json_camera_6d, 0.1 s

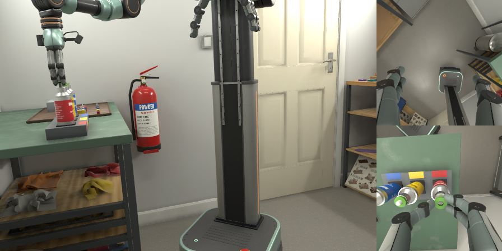R -392 -141 935, 6 98 20, 28 17 -94, 15, tips 0 -16 146, 12 16 147, -12 17 147. L 80 -224 703, 6 98 20, -88 -4 48, 126, tips 0 75 145, 12 -74 147, -12 -74 147. Base. Camera 1058, -6 -98 -20
{"right": {"position": [-0.392, -0.141, 0.935], "rotation": [0.957, -0.116, 0.268, 0.285, 0.173, -0.943], "gripper": 0.015, "thumb": [0.000, -0.016, 0.146], "index": [0.012, 0.016, 0.147], "middle": [-0.012, 0.017, 0.147]}, "left": {"position": [0.080, -0.224, 0.703], "rotation": [-0.473, 0.203, -0.857, -0.879, -0.041, 0.476], "gripper": 0.126, "thumb": [0.000, 0.075, 0.145], "index": [0.012, -0.074, 0.147], "middle": [-0.012, -0.074, 0.147]}, "base": [0.000, 0.000, 0.000]}

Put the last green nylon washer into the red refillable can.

{"right": {"position": [-0.392, -0.137, 0.937], "rotation": [0.956, -0.115, 0.268, 0.285, 0.173, -0.943], "gripper": 0.001, "thumb": [0.000, -0.009, 0.144], "index": [0.012, 0.011, 0.145], "middle": [-0.012, 0.012, 0.145]}, "left": {"position": [0.080, -0.223, 0.703], "rotation": [-0.473, 0.203, -0.857, -0.879, -0.040, 0.476], "gripper": 0.126, "thumb": [0.000, 0.075, 0.145], "index": [0.012, -0.074, 0.147], "middle": [-0.012, -0.074, 0.147]}, "base": [0.000, 0.000, 0.000]}
